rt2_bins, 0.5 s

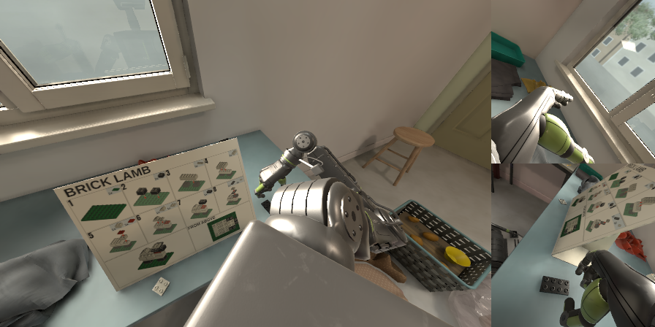R 161 -410 789, -8 9 -99, 68 73 1, 27, tips 16 18 106, 16 76 108, 6 43 74, -10 40 66, -22 39 59. L 509 203 1088, 62 -77 -12, -78 -62 -2, 96, tips 15 12 123, 21 -106 124, 4 -106 125, -13 -107 122, -28 -104 102. Head -59 44. Camera 62 -71 1282, 37 -62 -70, -86 -52 0

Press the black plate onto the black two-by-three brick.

0 112 136 124 113 112 188 183 128 128 128 128 128 128 128 128 128 128 128 128 128 128 128 128 128 128 128 128 128 0 128 128 128 128 128 128 128 128 128 128 128 128 128 128 128 128 128
